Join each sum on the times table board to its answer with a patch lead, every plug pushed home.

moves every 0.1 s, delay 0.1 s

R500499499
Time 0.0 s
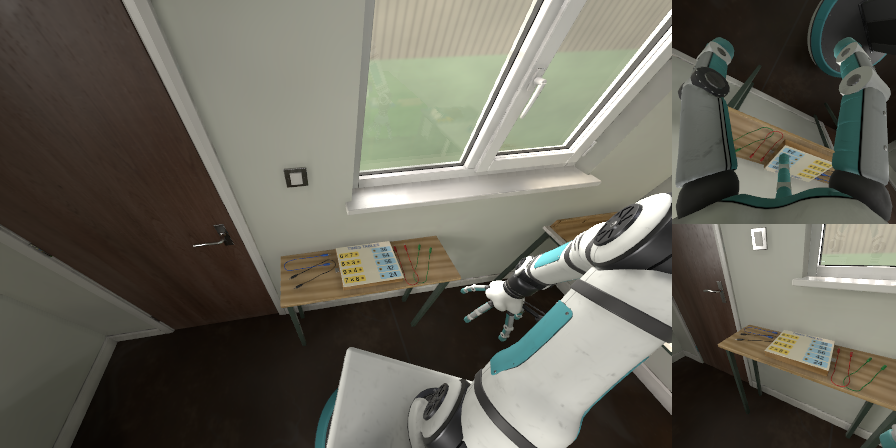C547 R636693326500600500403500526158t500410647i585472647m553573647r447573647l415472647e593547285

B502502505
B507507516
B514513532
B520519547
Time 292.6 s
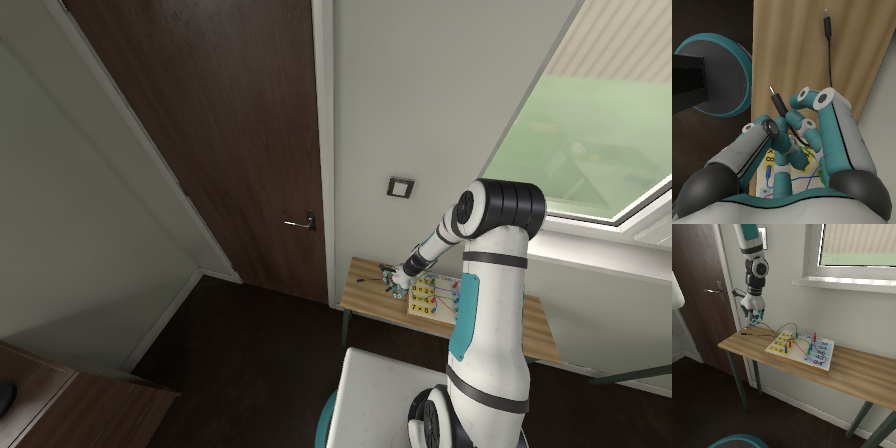C547 R566716358481598506585514551015t500528600i524492646m509505644r492504644l477492646e570560313

R532488485509495485500
R529491486508499487500
R524494488507502489500
R522495489507503491500
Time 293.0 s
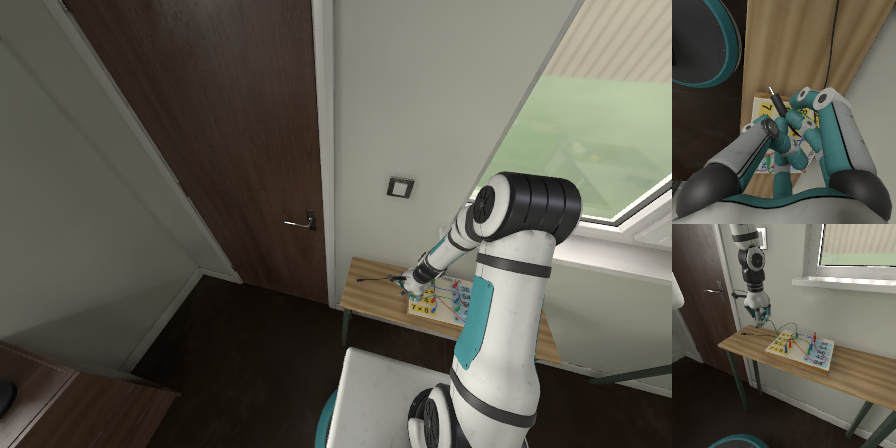C547 R579711354500598518582490556015t500528600i524492646m509505644r492504644l477492646e570554307

R526495488508504489500
R533496484509504486500
R536496482508500484500
R534496483507494484500
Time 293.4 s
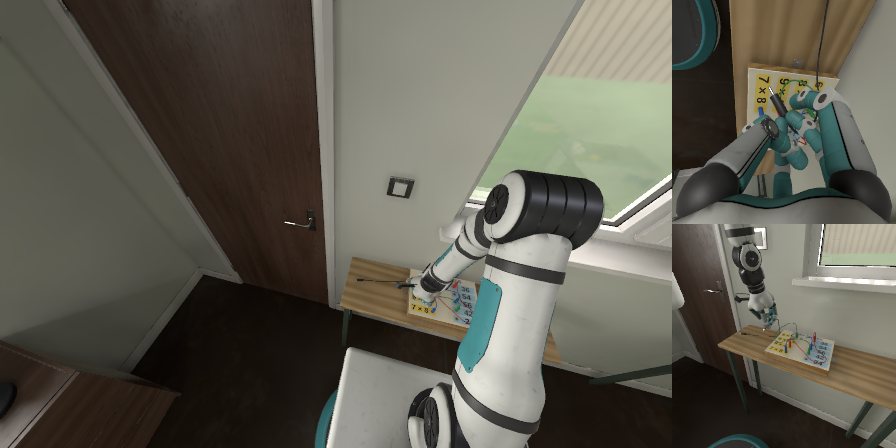C547 R591709349518594529581470550015t500527600i524492646m509505644r492504644l477492646e573552304

R532498484507491484500
R532500485506490485500
R533501485506489485500
R533503485507489485500
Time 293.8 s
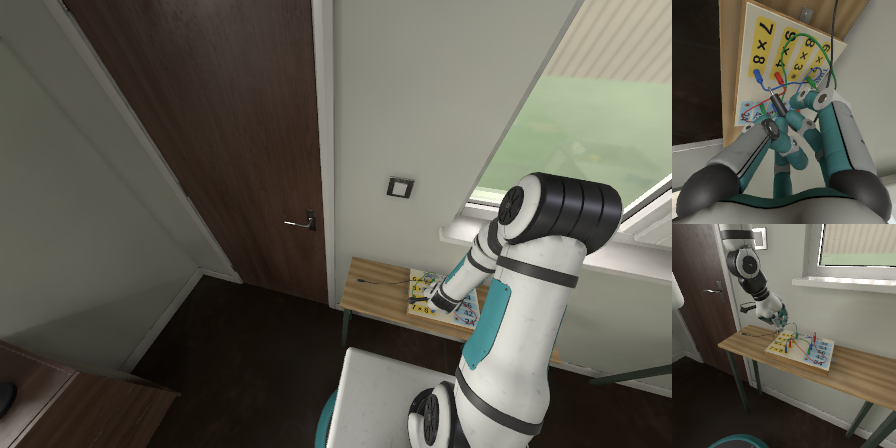C547 R605708343533585541565448556015t500528600i524492646m509504644r492504644l477492646e581555305

R534506484508490485500
R534509484509490486500
R533513485510491486500
R531519485512492487500
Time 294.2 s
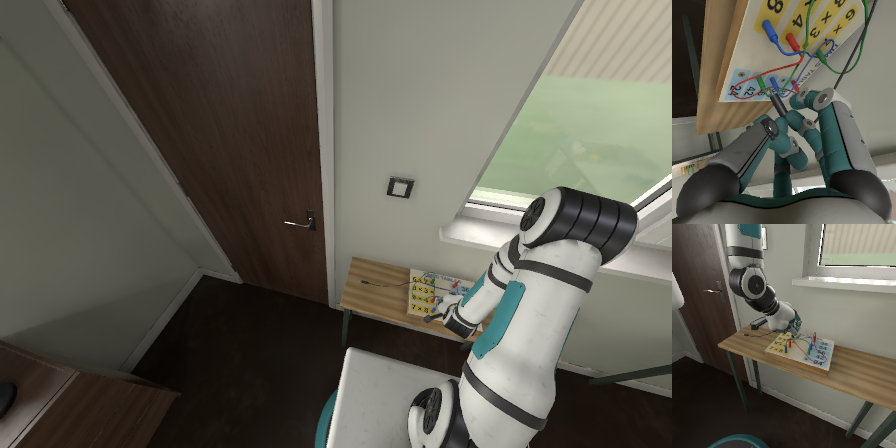C547 R620711337542571556543430557015t500528600i524492646m508504644r492504644l477492646e599567306

R525527487510495491500
R519535490505499496500
R510531495
R503521497500501500500
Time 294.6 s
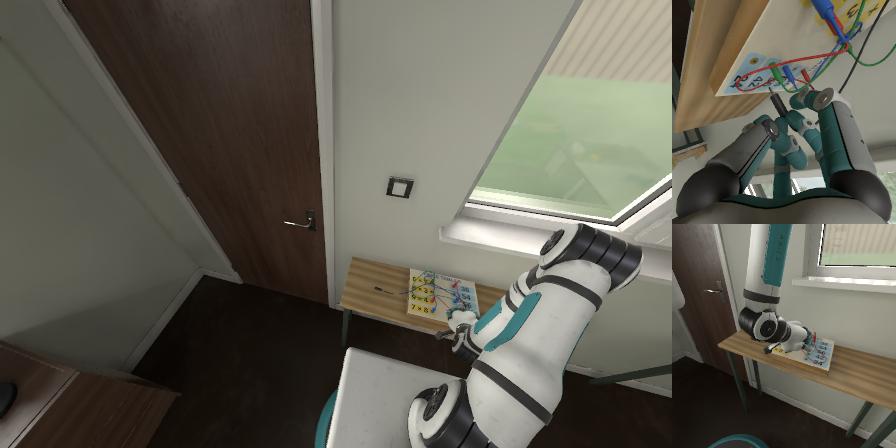C547 R629724333546560566532420551015t500528600i524492646m508504644r492504644l477492646e615587306

R500511498
R500504499
hold
hold
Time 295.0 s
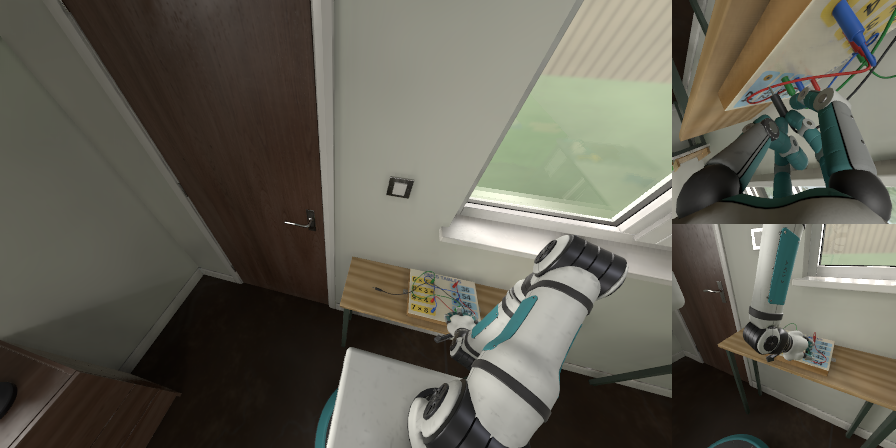C547 R630728333546560565532420551015t500528600i524492646m508504644r492504644l477492646e616591306

hold
hold
hold
R499499499
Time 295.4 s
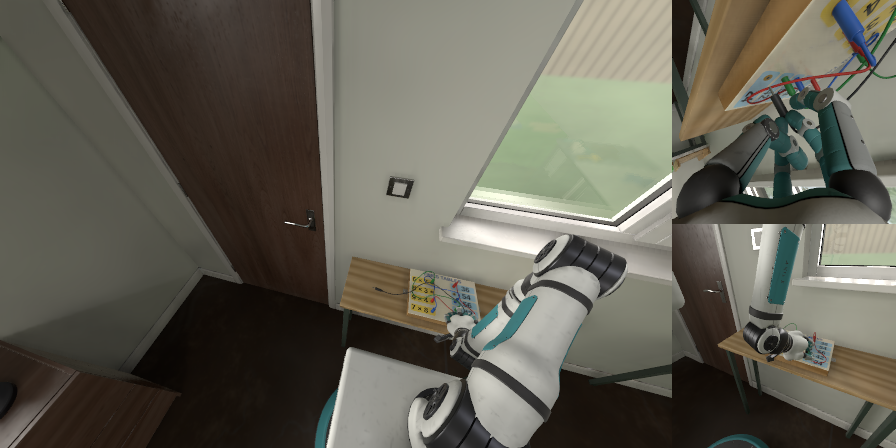C547 R630728333546560565532420551015t500527600i524492646m508504644r492504644l477492646e616590306

hold
hold
R500500500500500501500
R500503500502500501500
R500505501504500501500
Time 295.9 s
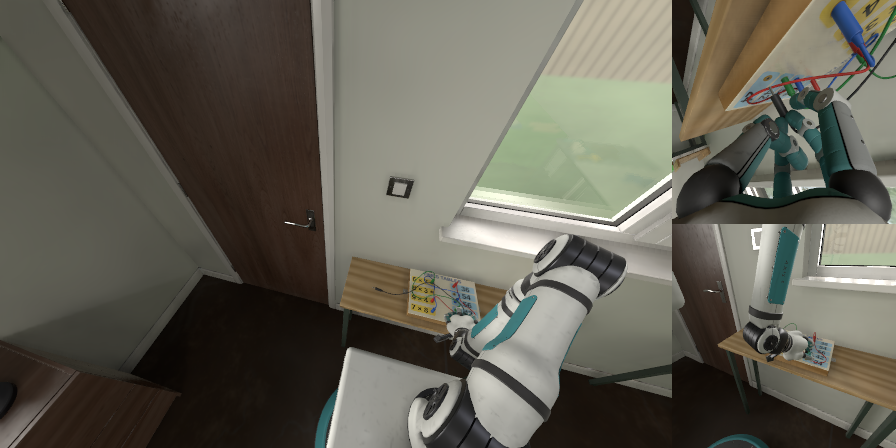C547 R630728333545561565533420551015t500528600i524492646m508504644r492504644l477492646e616591306

R500506501503500501500
R501504501
R501502500
hold
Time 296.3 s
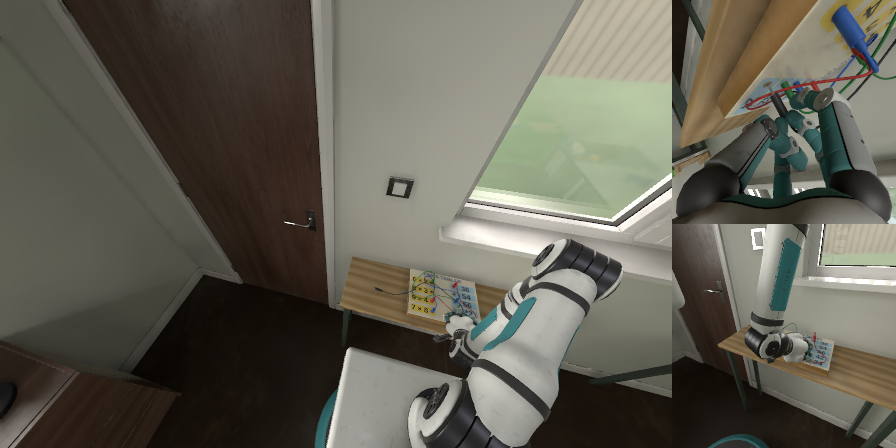C547 R630731334545559567533419548015t500528600i524492646m508504644r492504644l477492646e617594306

hold
hold
R500500499
R501501500
R501502500
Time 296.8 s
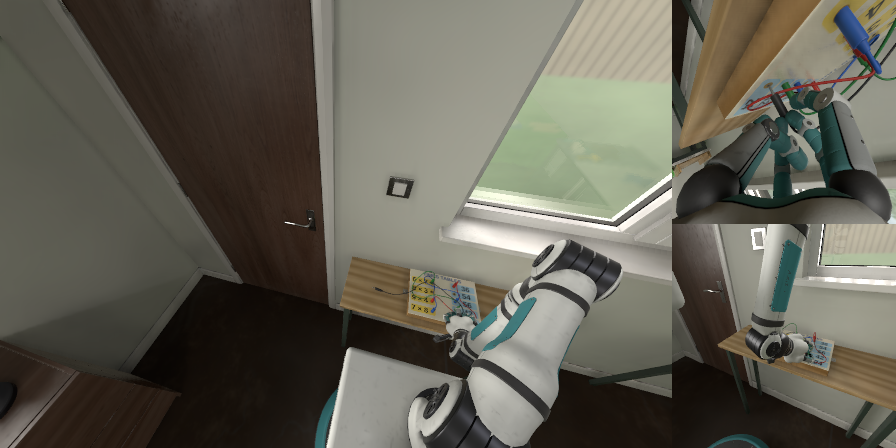C547 R630731334545559567533419548015t500528600i524492646m508504644r492504644l477492646e618595306

R500502499
R500502499
R500502499
hold
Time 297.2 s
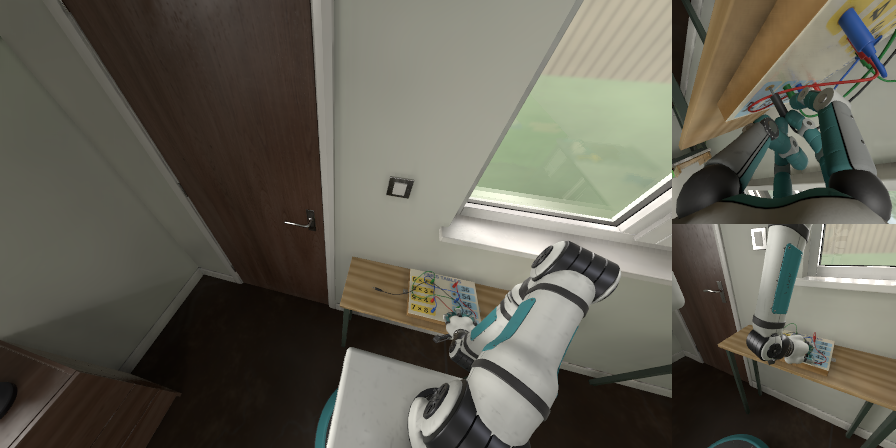C547 R631732334545559567533419548015t500528600i524492646m508505644r492504644l477492646e618596306

R499501499
hold
hold
hold
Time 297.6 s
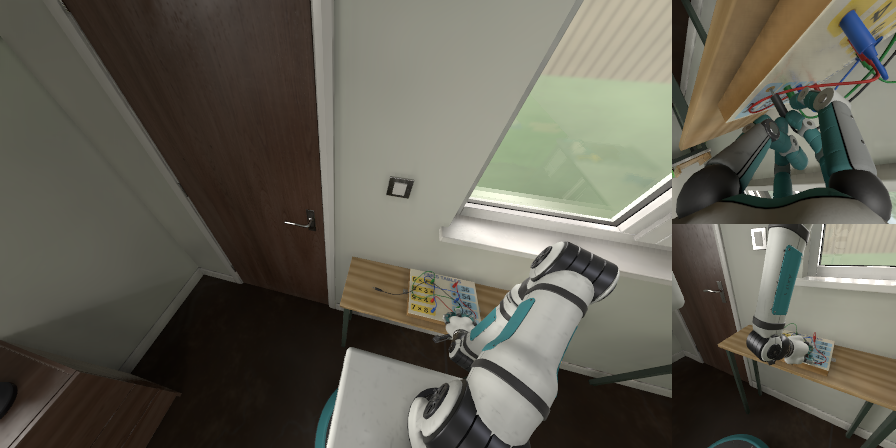C547 R631733334545559567533419548015t500528600i524492646m508505644r492505644l477492646e618596306

R498503498
R498506497
R498508496
R498507496
R498508496
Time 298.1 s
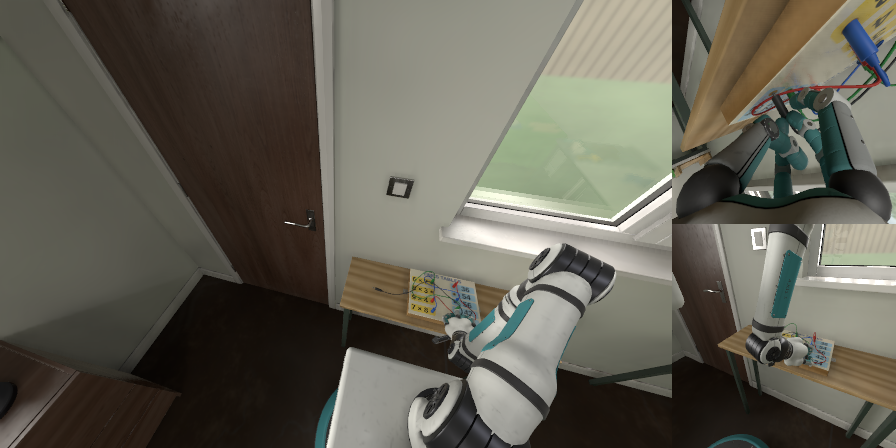C547 R630735334545558568533419548017t500528600i524492646m508507645r492507645l477492646e619599307

R498508497
R498509497m492493494r508492494
R499509498
R499508498m492491494
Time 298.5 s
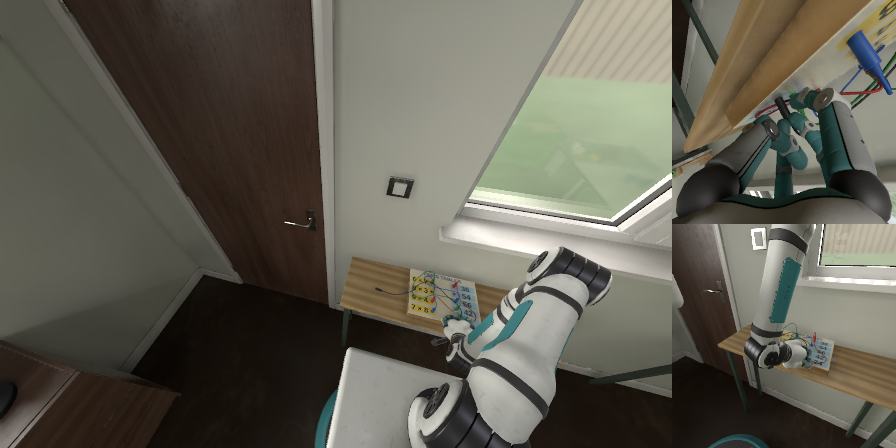C547 R630736333545558568533418548021t500527600i524492646m509511646r492511647l477492646e620602307

R498508497m492493495r508492494
R498509497
hold
hold
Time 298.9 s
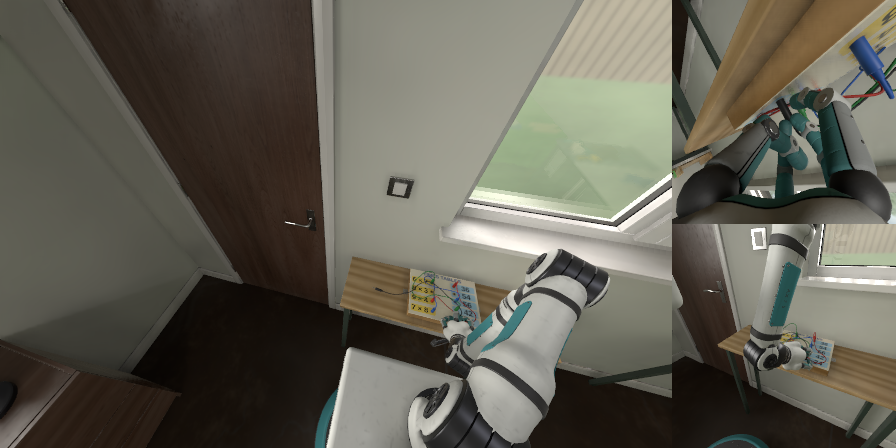C547 R630737332546557568532418547025t500528600i524492646m509515648r493515648l477492646e620603307

hold
R500503500
R501499501
R501495503
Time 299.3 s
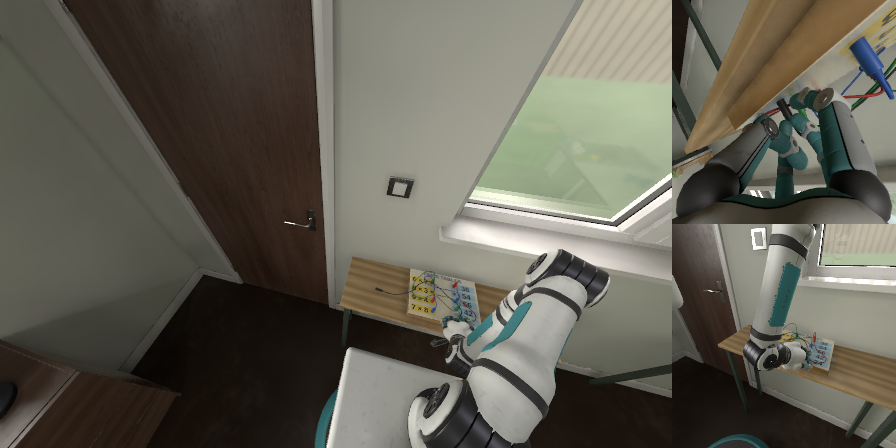C547 R630737333545558568533418548022t500527600i524492646m509512647r493512647l477492646e620602307

R501493503
Rm493496497r507495496
R500497500m494501498r507499497
Rm494502499r508501498
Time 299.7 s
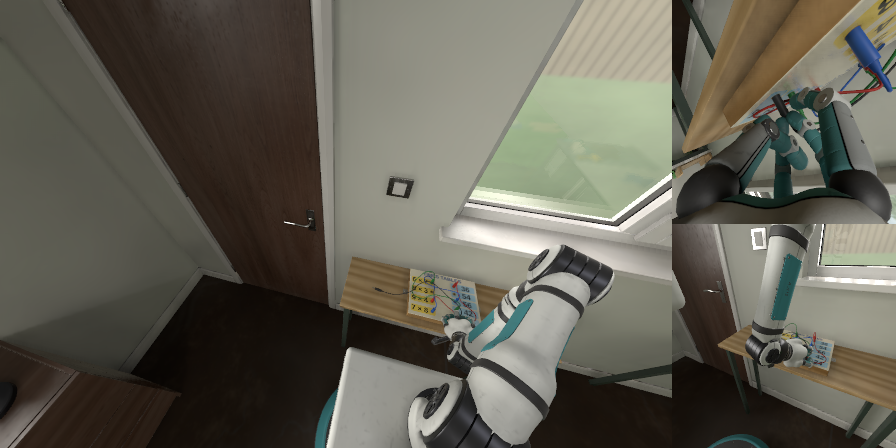C547 R630735333545559567533419548016t500528600i524492646m508506645r492506645l477492646e619599307

hold
hold
hold
hold
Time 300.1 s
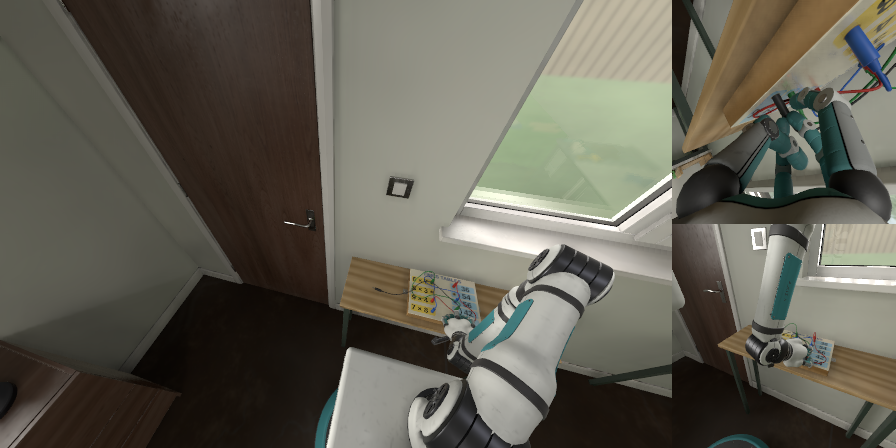C547 R630735333545559567533419549016t500528600i524492646m508507645r493507645l477492646e618599307

Rm504506500r496506500
hold
Rm504506500r496506500
Rm504506500r496506500
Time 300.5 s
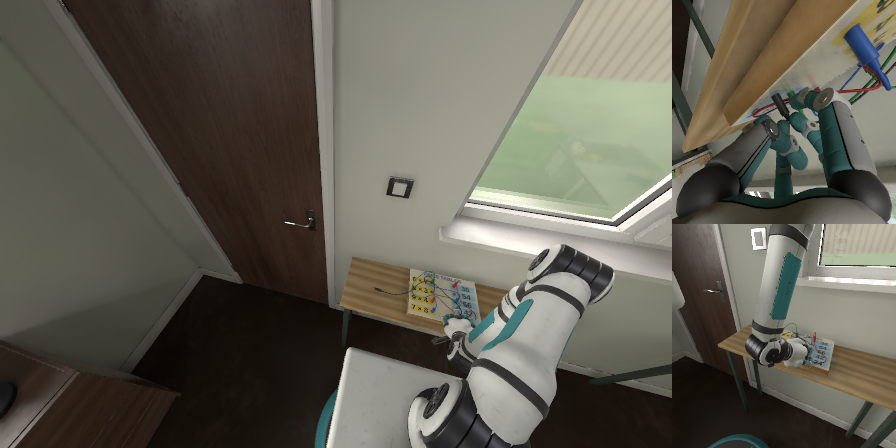C547 R630735333545559567533419548024t500528600i524492646m511512645r490512645l477492646e619599307

Rm501503501r498503501
Rm499502501r500502501
hold
Rm498500501r501500501
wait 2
R498496496
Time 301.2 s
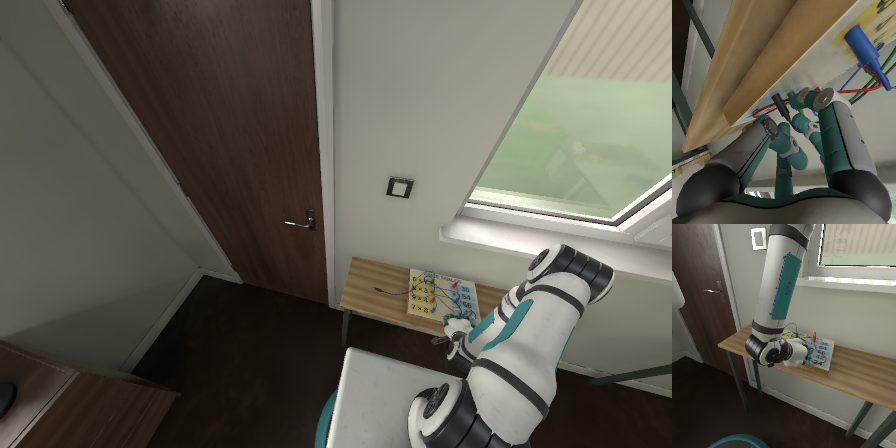C547 R630735333545559567533419548028t500527600i524492646m511515647r489515647l477492646e619599307

R496492493
R494485490
R492478489
R489469493
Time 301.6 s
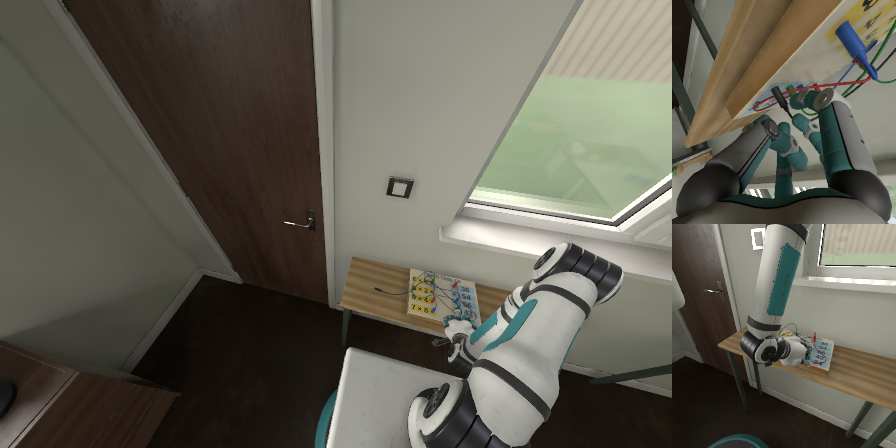C547 R627729330545559567533419549028t500528600i524492646m511515647r489515647l477492646e618594305

R487463499499499500500
R480462508494501502500
R474465514490505505500
R468471520489509508500
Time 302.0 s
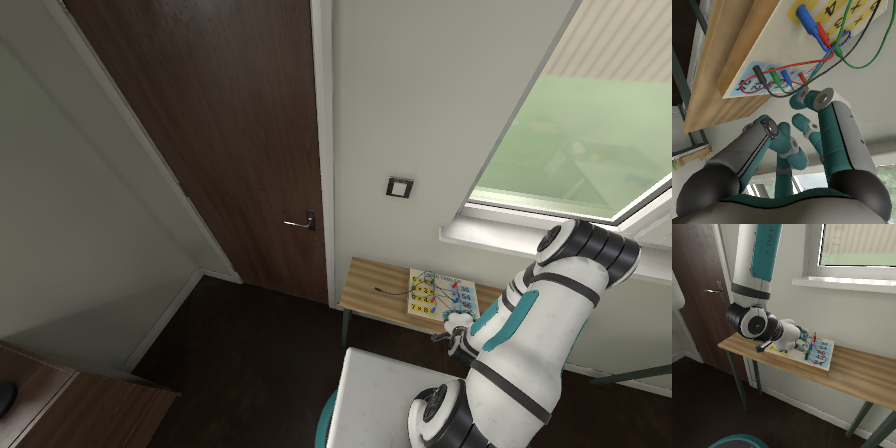C547 R619714333544566561537425554028t500528600i524492646m511515647r489515647l477492646e602573308

R466477523490513511500
R464483527492519516500
R463487529495525521500
R464492529497529525500
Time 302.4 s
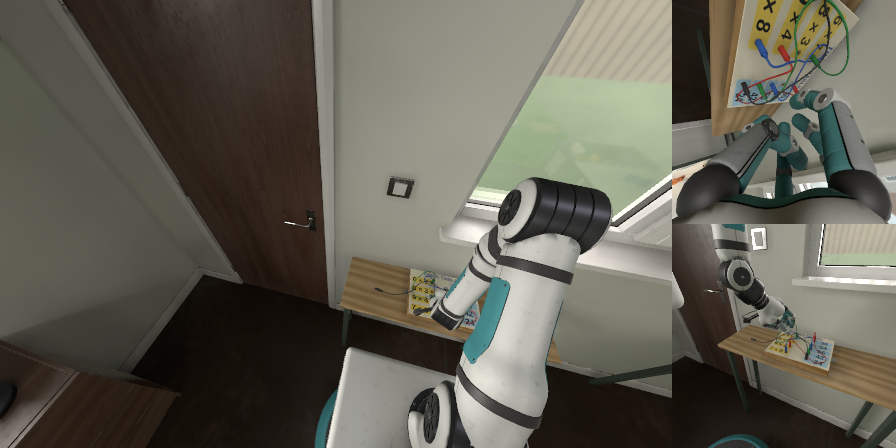C547 R605707343541581541567442547028t500528600i524492646m511515647r489515647l477492646e576555306

R468496527499529527500
R470501527498523530500
R470504528495515533500
R471507528494511535500
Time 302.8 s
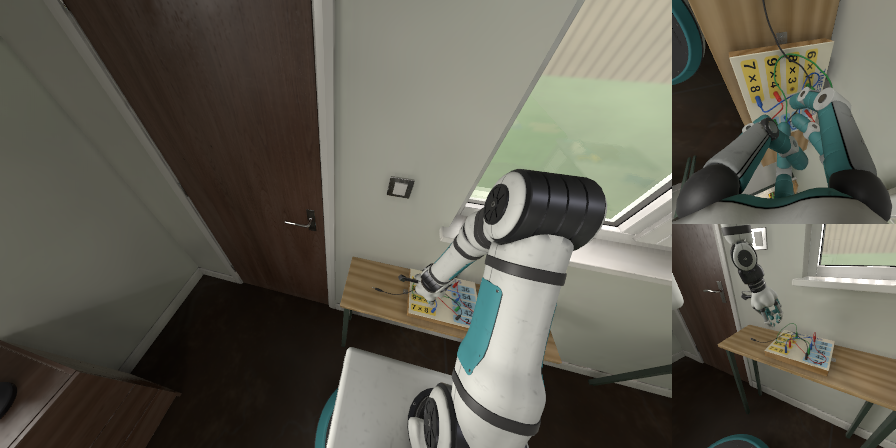C547 R590707355515595527596480521027t500528600i524492646m511515647r489515647l477492646e572552305

R473510528494511536500
R476513525495515535500
R480516521496521533500
R482520517496524532500
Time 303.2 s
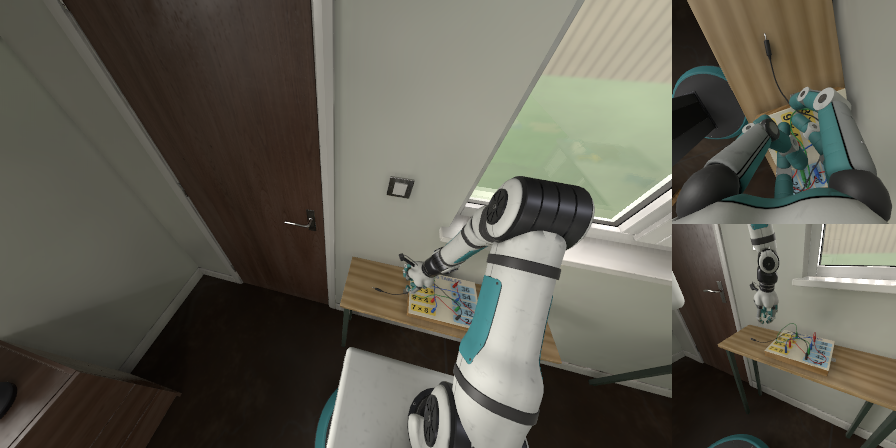C547 R577713365472593522596529497027t500528600i524492646m511515647r489515647l477492646e580562311

R484525516496525531500
R486534515496521527500
R487543513496515521500
R491540508498509513500
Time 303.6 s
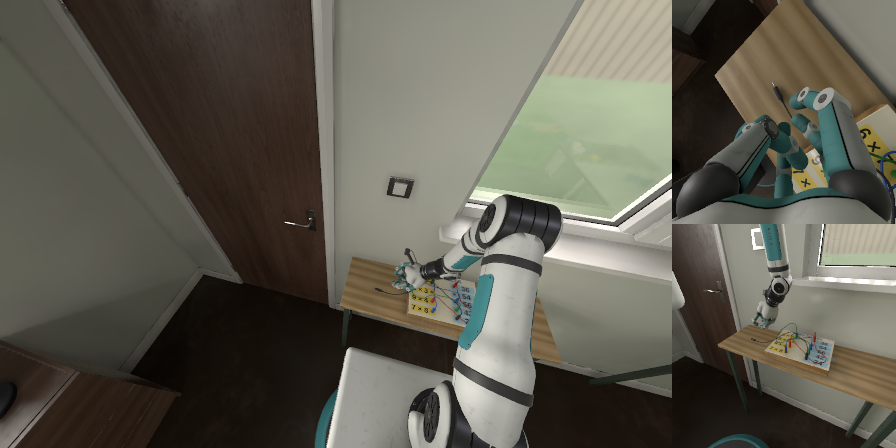C547 R569726373445579528572561468027t500528600i524492646m511515647r489515647l477492646e588581321

R496529502499504506500
R500517499
R501508498
R501503498
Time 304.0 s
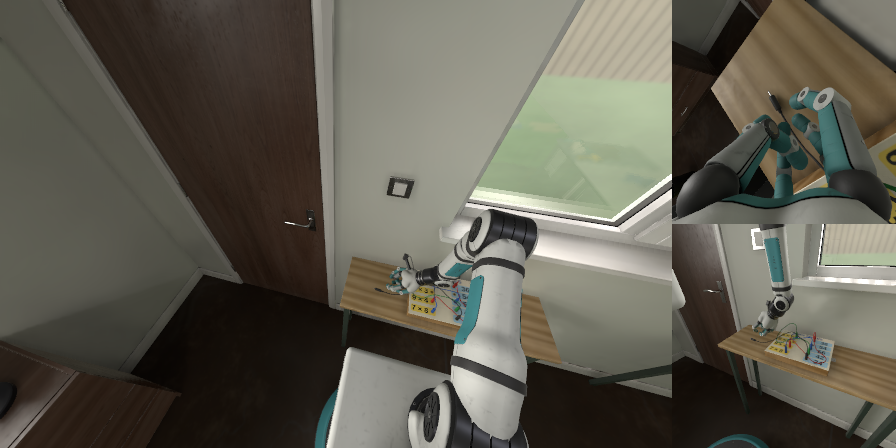C547 R567735374442576529568565465027t500527600i524492646m511515647r489515647l477492646e590591324

hold
hold
hold
hold
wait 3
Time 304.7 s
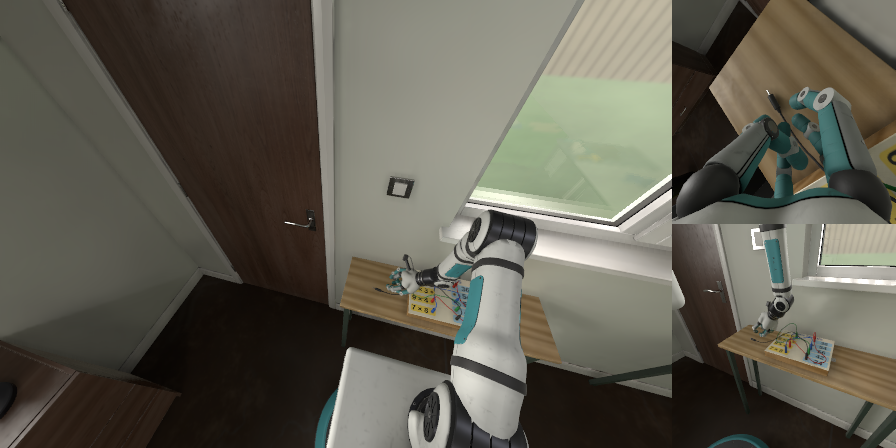C547 R568735374442576529568565465027t500528600i524492646m511515647r489515647l477492646e590591324

R490505496500499500500
R480511494
R477516494
R481518495500500499500
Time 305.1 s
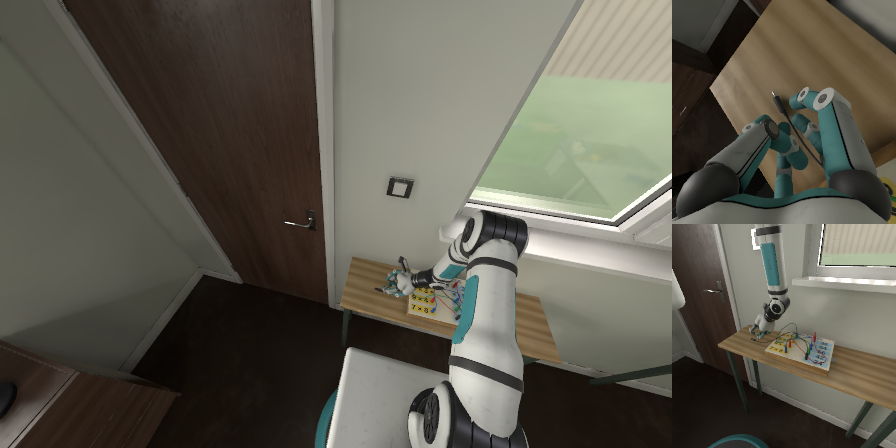C547 R561739372442576529568565466027t500528600i524492646m511515647r489515647l477492646e587594327

R487516495
R494512497
R499509498
R500507499
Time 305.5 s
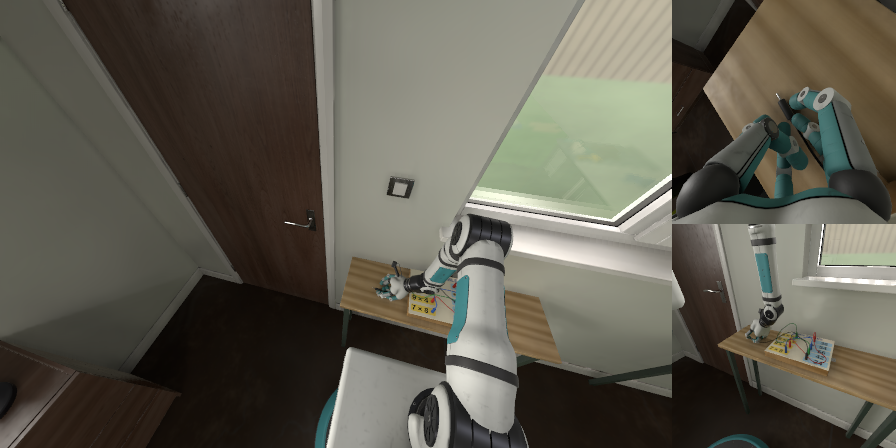C547 R557746371443577529569564466027t500528600i524492646m511515647r489515647l477492646e585599329

R501506499
R501504499
hold
R500501499m501502501r501503501
